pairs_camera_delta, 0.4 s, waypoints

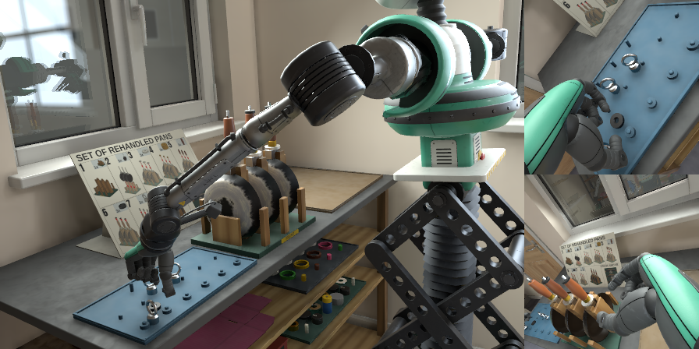R 193 -271 1450, -47 67 -58, -82 -10 56, 21, tips 14 22 125, 15 72 126, 6 43 74, -10 40 66, -22 39 59. L -197 227 930, 6 97 24, 56 17 -81, 23, tips 17 -21 106, 16 -73 108, 6 -44 74, -10 -40 66, -21 -39 60. Base. Camera 490, -6 -97 -25

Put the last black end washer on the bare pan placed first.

R: position x=+0 y=+0 z=+0 thumb thumb_x=+0 thumb_y=+0 thumb_z=+0 index index_x=+0 index_y=+0 index_z=+0 middle middle_x=+0 middle_y=+0 middle_z=+0 ring ring_x=+0 ring_y=+0 ring_z=+0 little little_x=+0 little_y=+1 little_z=+0 | L: position x=-20 y=+45 z=+24 rotation rx=+0.3 ry=+0.3 rz=+0.6 grip=-1 thumb thumb_x=+0 thumb_y=+1 thumb_z=+1 index index_x=+0 index_y=+0 index_z=+0 middle middle_x=+0 middle_y=+0 middle_z=+0 ring ring_x=+0 ring_y=+0 ring_z=-1 little little_x=+0 little_y=+0 little_z=+0 | base forward=+0 left=+0 turn_left=+0.0
